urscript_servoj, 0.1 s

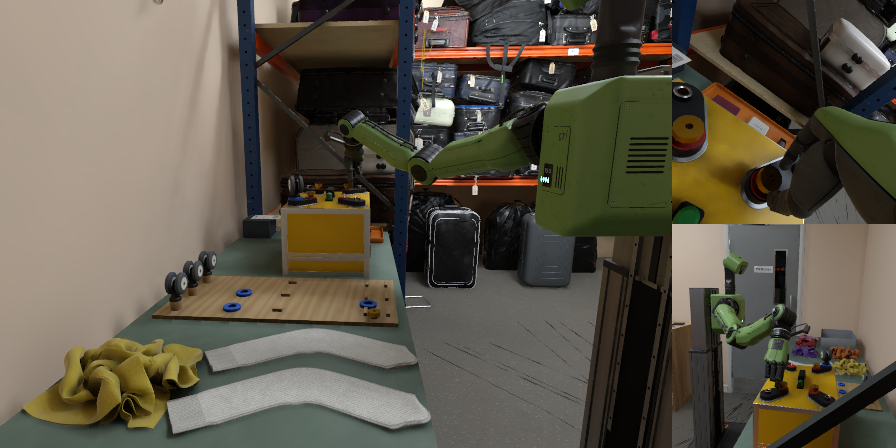R joints 56 57 54 -98 49, 447 -720 236, -2 1 -100, -9 -100 0, 16, tips 14 24 124, 15 66 125, 7 44 74, -10 40 66. Torso joints 674. Base. Camera 491 698 391, 1 -98 -20, -100 0 0
servoj([0.9762, 0.9920, 0.9340, -1.7137, 0.8570])
rq_move(213)
set_thumb([0.014, 0.024, 0.124])
set_index([0.015, 0.066, 0.125])
set_middle([0.007, 0.044, 0.074])
set_ring([-0.010, 0.040, 0.066])
set_torso([0.674])
set_base([0.000, 0.000, 0.0000])

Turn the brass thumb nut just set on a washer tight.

servoj([1.0055, 0.9807, 0.8990, -1.6674, 0.8410])
set_thumb([0.015, 0.025, 0.124])
set_index([0.015, 0.068, 0.125])
set_base([0.000, 0.000, -0.0003])
